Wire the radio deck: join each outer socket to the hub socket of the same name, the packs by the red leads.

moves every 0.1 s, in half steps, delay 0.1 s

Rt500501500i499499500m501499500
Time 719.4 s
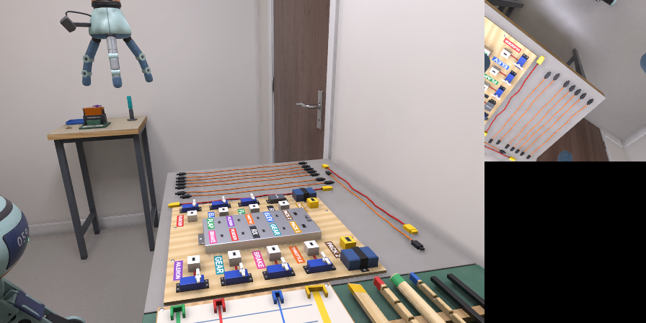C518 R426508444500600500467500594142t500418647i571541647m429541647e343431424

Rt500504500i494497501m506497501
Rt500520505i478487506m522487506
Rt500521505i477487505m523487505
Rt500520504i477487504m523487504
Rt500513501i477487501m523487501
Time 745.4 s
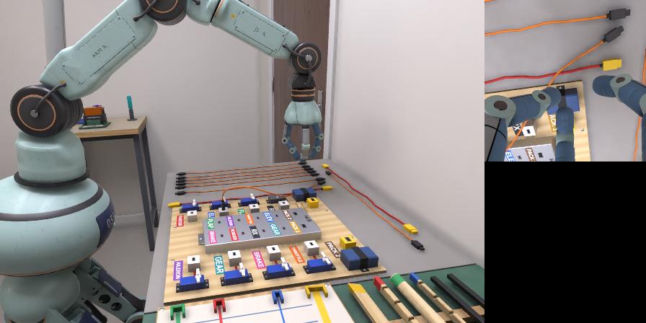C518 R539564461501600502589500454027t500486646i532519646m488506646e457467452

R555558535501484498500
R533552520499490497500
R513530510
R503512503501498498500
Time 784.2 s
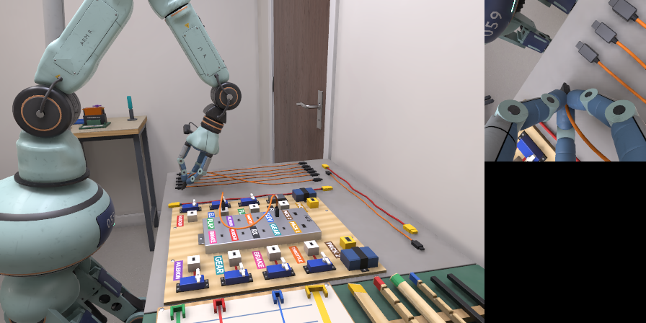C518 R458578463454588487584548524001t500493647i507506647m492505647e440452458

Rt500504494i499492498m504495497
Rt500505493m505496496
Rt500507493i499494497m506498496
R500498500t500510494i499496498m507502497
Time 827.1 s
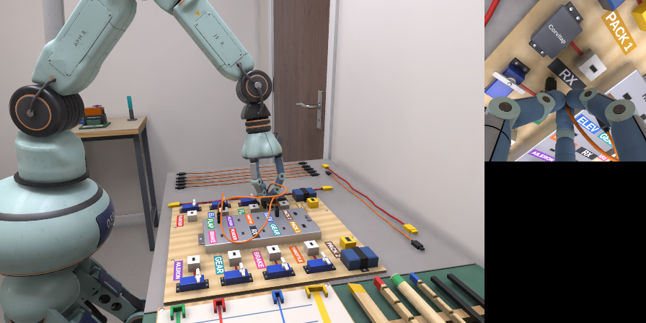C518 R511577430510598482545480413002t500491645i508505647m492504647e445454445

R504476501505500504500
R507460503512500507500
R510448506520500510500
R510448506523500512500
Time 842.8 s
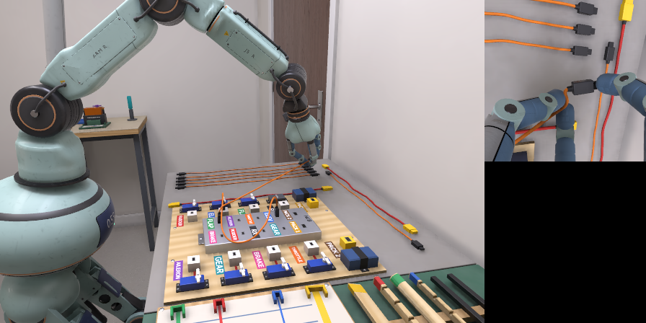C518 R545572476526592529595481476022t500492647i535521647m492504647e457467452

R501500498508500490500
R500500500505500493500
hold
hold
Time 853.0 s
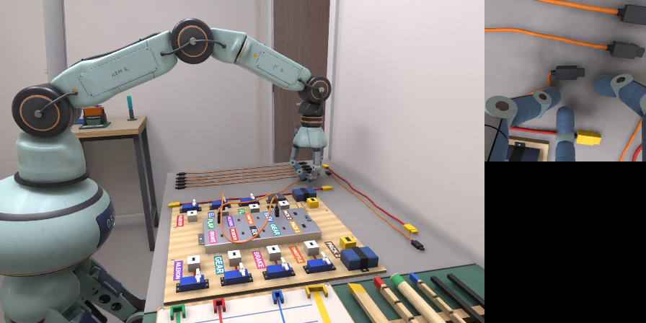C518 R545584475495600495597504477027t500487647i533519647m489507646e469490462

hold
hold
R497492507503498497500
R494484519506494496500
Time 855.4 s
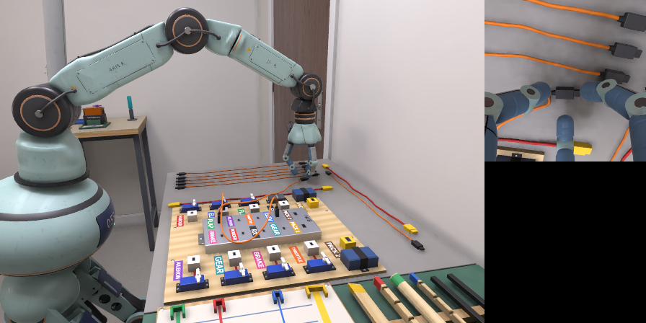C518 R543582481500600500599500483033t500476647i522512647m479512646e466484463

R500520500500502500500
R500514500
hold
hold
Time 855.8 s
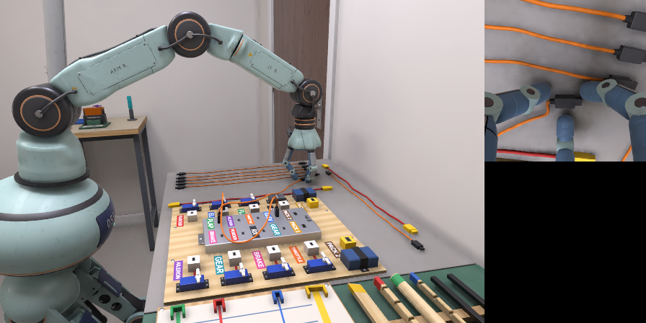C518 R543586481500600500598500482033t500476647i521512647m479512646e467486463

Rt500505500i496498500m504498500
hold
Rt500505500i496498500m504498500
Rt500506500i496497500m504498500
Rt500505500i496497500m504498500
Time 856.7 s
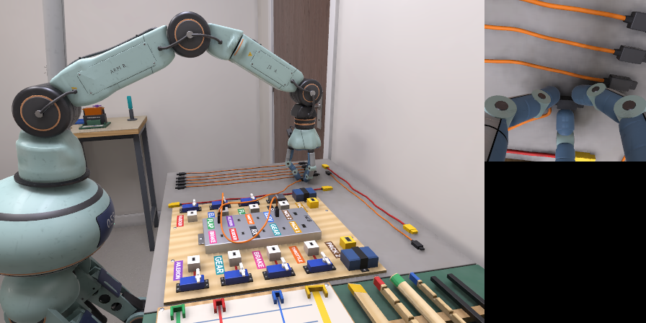C518 R543586481500600500598500482015t500486648i514508647m486508647e467486463

Rt500504497i496498497m505497497
Rt500508495i492495495m511494494
Rt500512493i488493492m516491491
Ri488494493m515491492
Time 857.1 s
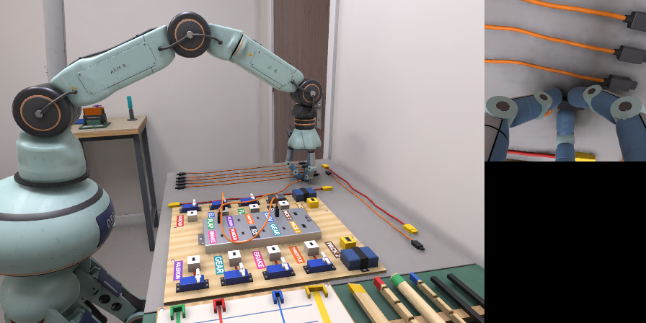C518 R543586481500600500598500482010t500488646i510505645m487508646e467486463

Rt500507497i493498497m510494495
Rt500503499i497501499m506496497
Rt500503499i496501498m507495496
Rt500504499i494500498m508494496
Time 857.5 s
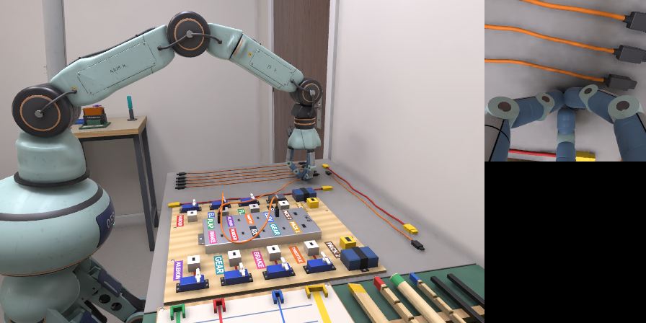C518 R543585481500600500598500482006t500491645i509502644m488508646e467486463

Rt500505498i493500497m509494495
R502502501500494500500t500506497i492499496m510493494
R504502501500488500500t500507497i491498496m511492494
R504502500500484500500t500508496i490497495m512492493
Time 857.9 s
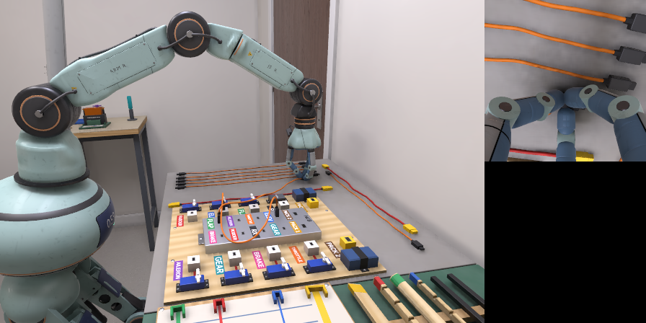C518 R543585481500600500599500485005t500491645i509502644m489508646e467486463

R504502500500482500500
R506502500500480500500
R506502500500478500500
R506502502500478500500
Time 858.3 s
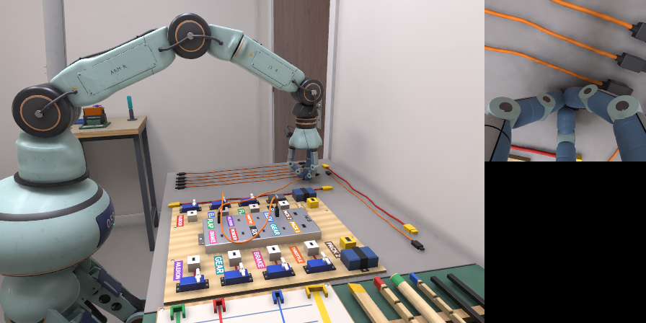C518 R544585481500600500600500499005t500491645i509502644m489507645e467487463

R506502502500480500500
R504502500500480500500
R504502500500478500500
R504502500500478500500
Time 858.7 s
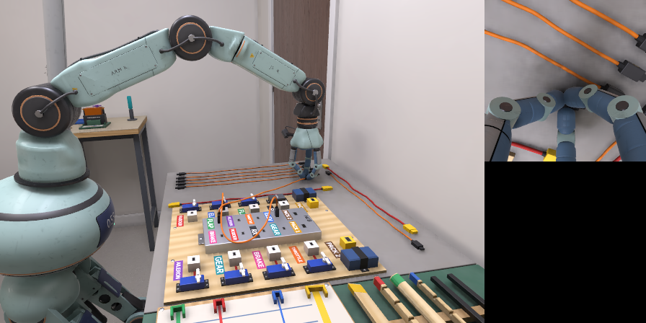C518 R545585481500600500599500515005t500491645i509502644m489507645e467488463

R506502502500480500500
R506502502500480500500
R506502500501480498500
hold
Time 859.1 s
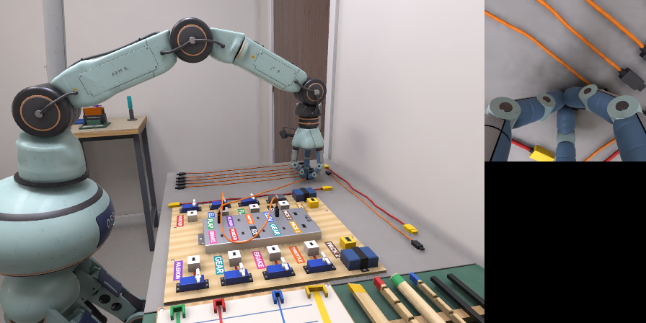C518 R545585482500600500595500530005t500491645i509502644m489507645e468489463

R502502501500496500500
hold
hold
R502502501500498500500
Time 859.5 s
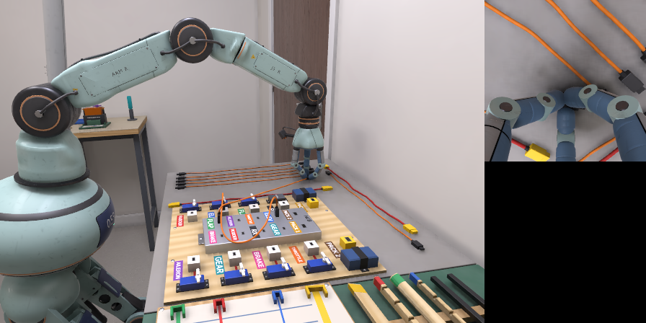C518 R546585482500600500594500533005t500491645i509502644m489507645e468489463

R502502501500496500500
R504502501500494500500
R504502501500492500500
R504502501501492498500
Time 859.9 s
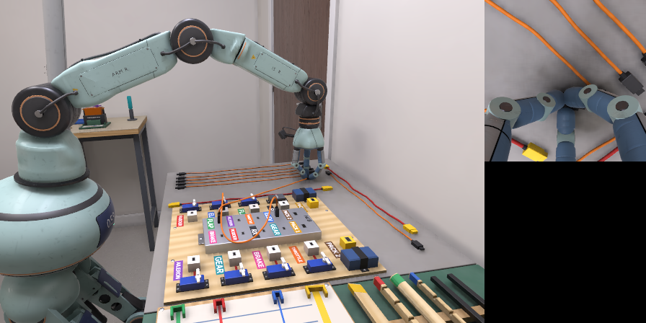C518 R546585482499600500593501537005t500491645i509501644m489507645e468490463

R504502501501494498500
R503502503500494500500
R503502503500494500500
hold
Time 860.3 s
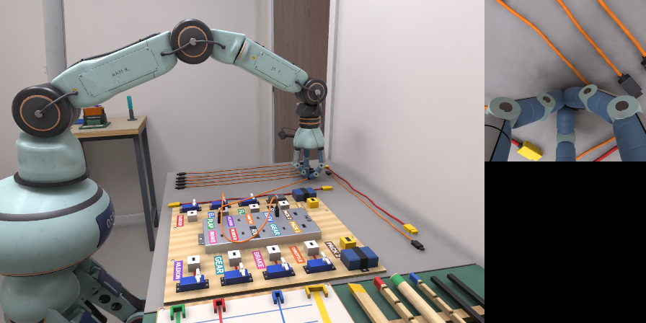C518 R546585482500600500591500542005t500491645i509501644m489507645e468490464

R502502501
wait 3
R504502501500498500500
R506502502500496500500
R506502502
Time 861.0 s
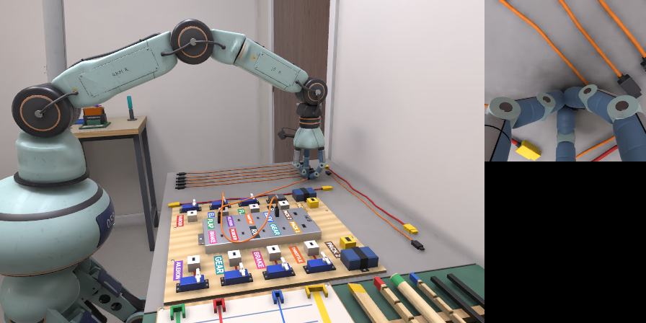C518 R546585482500600500590500543005t500491645i509501644m489507645e468490464

hold
hold
R504502500500488500500
R505502498500478500500
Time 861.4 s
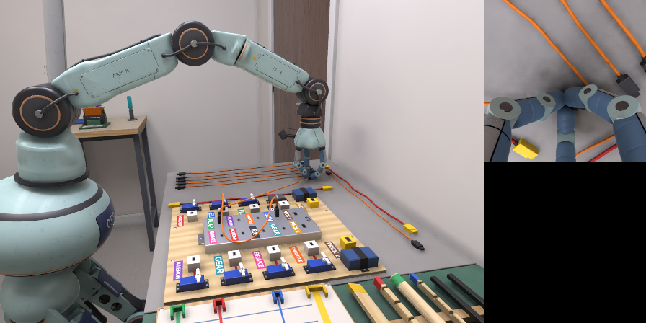C518 R547585482500600500590500544005t500491645i509501644m489507645e469491464

R506502496501474498500
R504502495501472498500
R505502493500472500500
R505502493500474500500
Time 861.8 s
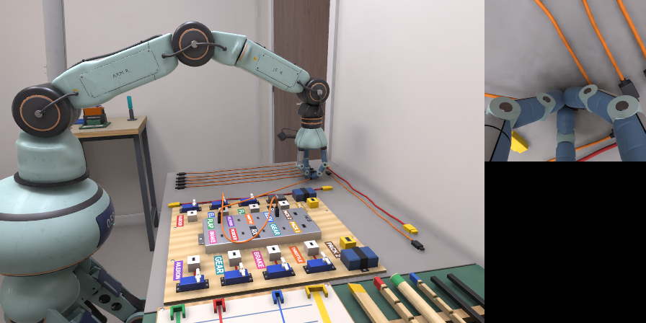C518 R548585481500600500580500560005t500491645i509502644m489507645e469491463

R504502495500474500500
R504502495500472500500
R507502494500472500500
R507502494500474500500
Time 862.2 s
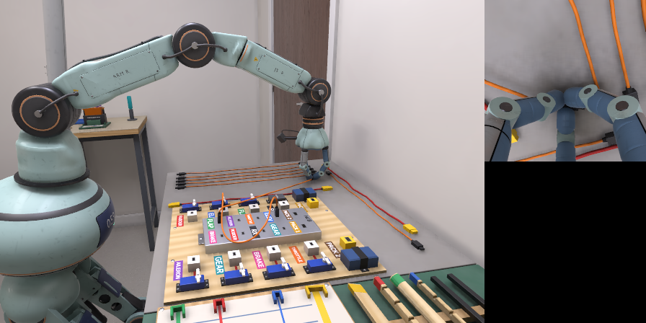C518 R548585480500600500566500576005t500491645i509502644m489507645e469492463

R504502495500474500500
R504502495500476500500
R503502497501486498500
hold
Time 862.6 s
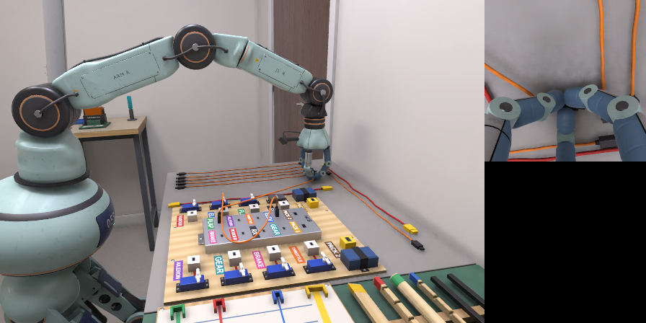C518 R549585479499600500550500587005t500491645i509502644m489507645e470493462

hold
hold
R500502500500494500500
R500502500500486500500
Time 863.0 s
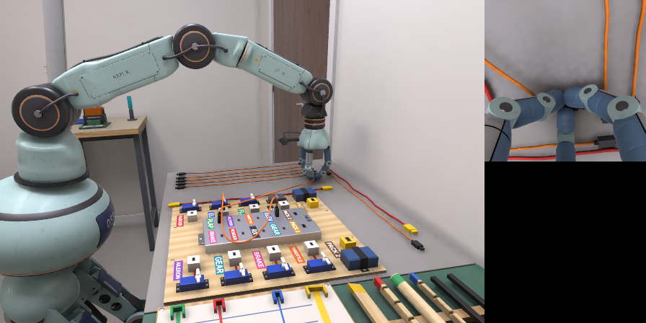C518 R549585479500600501548499588005t500491645i509502644m489507645e470493462

R500502500500484500500
R500502500500486500500
R500502500500486500500
R498502499500486500500
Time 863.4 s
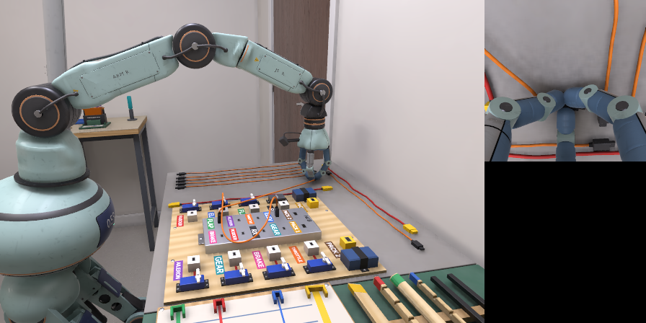C518 R549585479500600501539499592005t500491645i509502644m489507645e470493462

R500502500500490500500
R500502500
hold
hold
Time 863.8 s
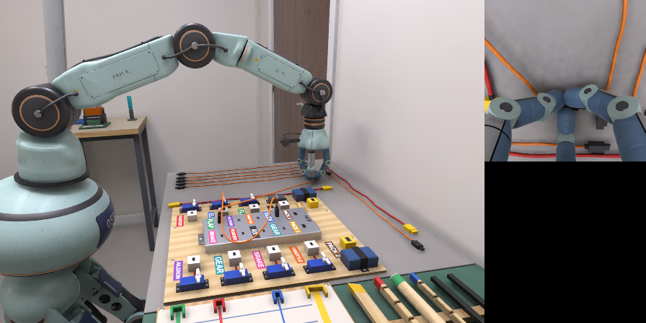C518 R549585479500600501532499595004t500492645i509502645m489507645e470492462

hold
Rt500502498i494500497m507495496
Rt500493500i503506500m498500499
Rt500487502i510509502m492504501
Rt500486502i511510502m491505501
Rt500487503i510507503m491505502
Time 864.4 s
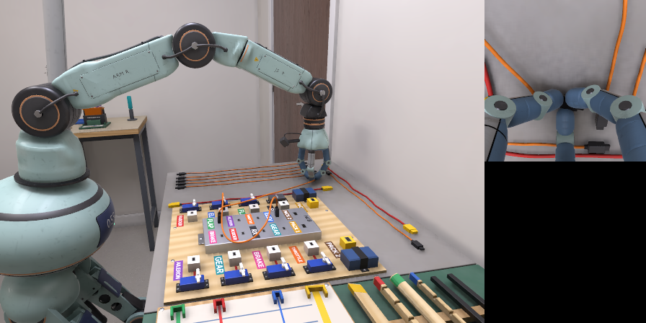C518 R549585479500600501532499595011t500487644i511505644m487507645e470492462

Rt500491501i504503501m496502501
Rt500498500m499500500
Rt500502500m501500500
hold
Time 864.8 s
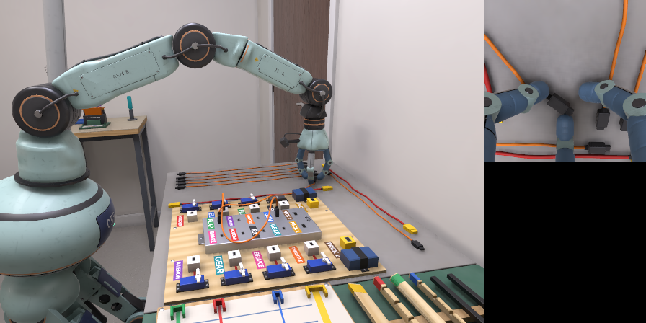C518 R549585479500600501532499595033t500474647i520512647m479512647e470492462

Rt500502500
hold
hold
R500480500500504500500
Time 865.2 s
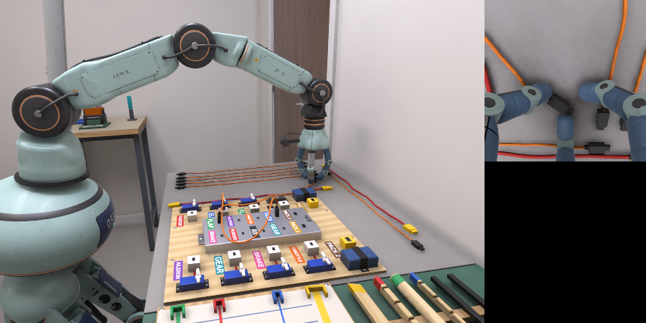C518 R549585479500600501532499595030t500477647i520512647m480512647e470492462

R501464498500512500500
R500468496500530500500
R501484492502548501500
R502490490502554501500
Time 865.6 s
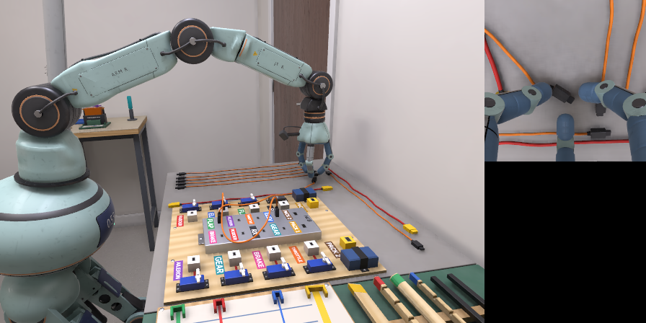C518 R549580478500600501543499590030t500477647i520512647m480512647e469490461

R502490490502556501500
R499490491502558501500
R499492491502556501500
R499494491502548501500
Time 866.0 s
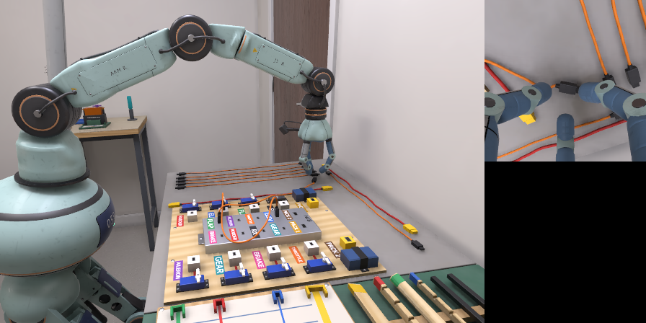C518 R549578476500600502576498565030t500477647i520512647m480512647e468488460

R501494492502536501500
R501496496500520500500
hold
hold
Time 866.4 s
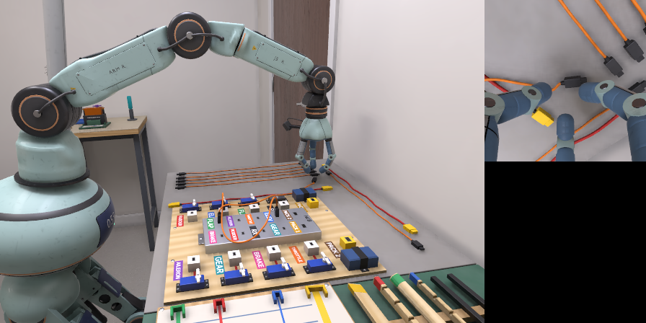C518 R549577475501600503591498542030t500477647i520512647m480512647e468487459

hold
Rt500510500i511506500m508495500
Ri513507500
hold
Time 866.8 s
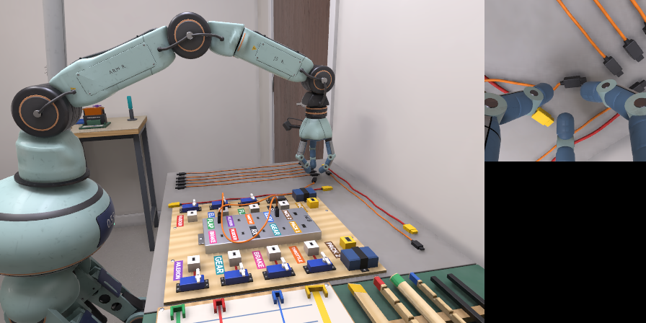C518 R549577475501600503591498542028t500481647i524514647m483510647e468487459

hold
hold
hold
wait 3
R500512494499518502500
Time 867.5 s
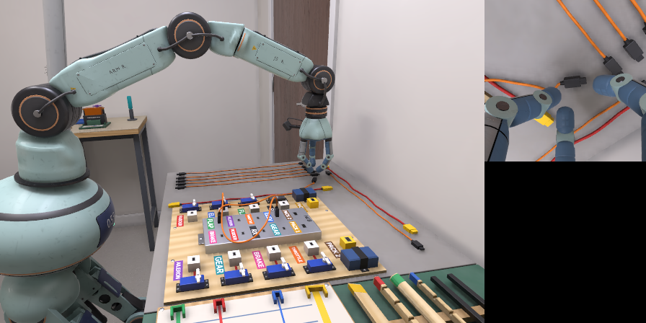C518 R549577475501600503591498542027t500487647i533519647m488507647e468487459

R500526489497532501500
R500532489497532501500
R499532491497526501500
R500528496497516501500
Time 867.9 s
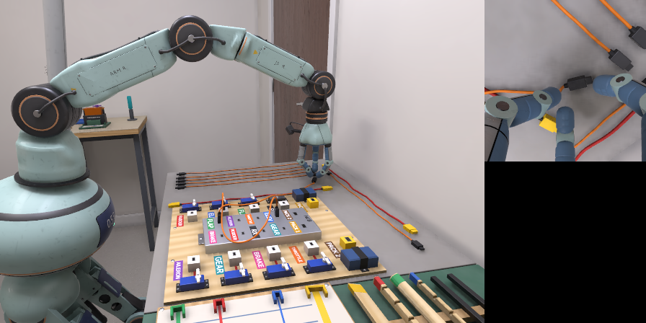C518 R549581473500600501597500526027t500487647i533519647m488507647e469489459

R499522497
R500514500
Ri499500500
Ri499500500
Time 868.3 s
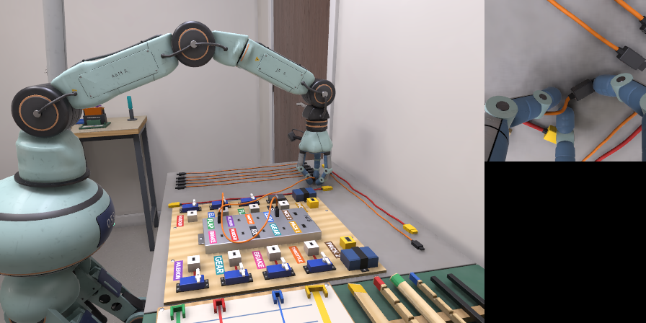C518 R549586473500600500598500519027t500487647i533519647m488507647e470492459

hold
Ri499500500
hold
Ri499501500
hold
Rt500505500m505497500
Ri499501501
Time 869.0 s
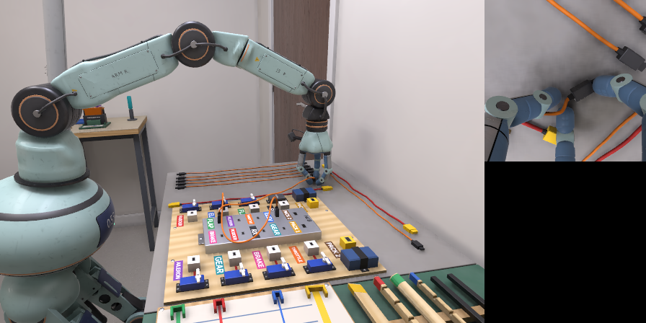C518 R549586473500600500598500519027t500487647i533519646m488507647e470492459

Rt500506500m505497500
R500502500i499500501m506497499
Rt500501500m502499500
Rm501499499
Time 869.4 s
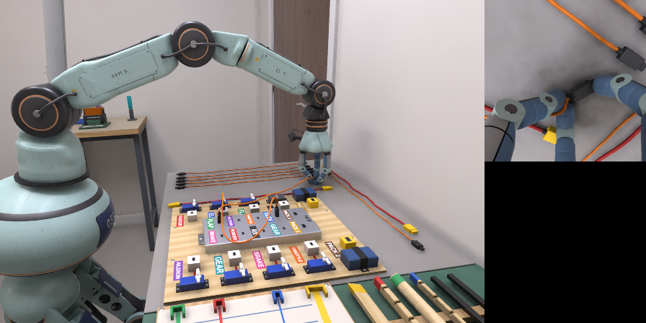C518 R549586473500600500598500519020t500492647i532519647m493504647e470492459

Ri500500499m500500499
hold
Ri501500499
Rt500500499
Ri501499500m500499500
Rt500500499
Ri500499501
Rm500499500
R500494500505500498500i499499502
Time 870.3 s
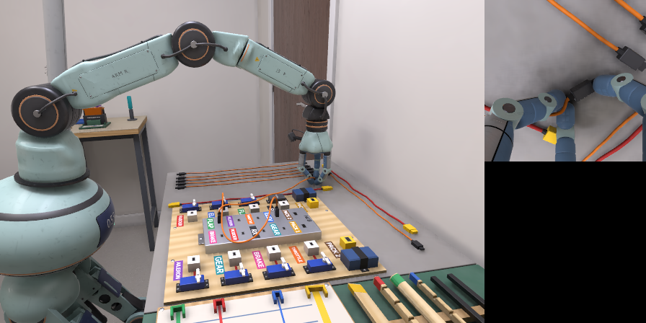C518 R549586473500600500598500519020t500492646i533519646m493504647e470492459

R499484497510500496500
R498476495525500491500i499500501
R499476493542500487500t500501500i500501499
R497478490551500482500
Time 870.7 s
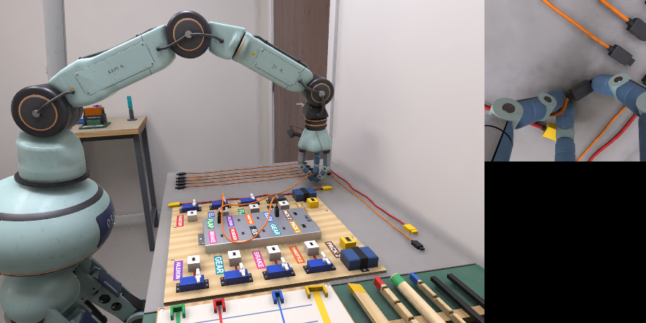C518 R549582473505599514598493519020t500491646i532518648m493504647e468487456

R497480490551500480500
R497482490545502484500
R500486494537502489500
R501492496522500494500
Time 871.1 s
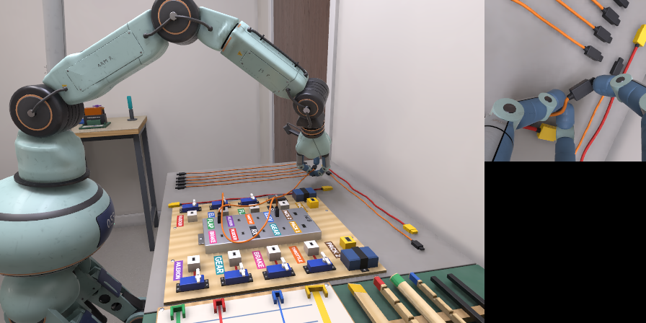C518 R549578472516587547596475512020t500492647i533519647m493504647e465479445

hold
hold
hold
hold
R498500499500514500500
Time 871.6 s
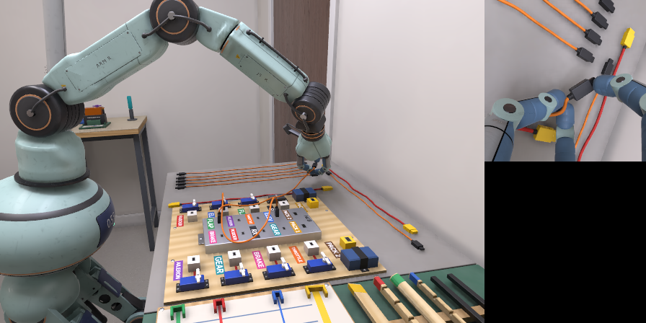C518 R549577472518583553596473511020t500492647i533519647m493504647e465479443

R497498501498528499500
R495498502498536499500
R495500502500538500500
R497500501500534500500
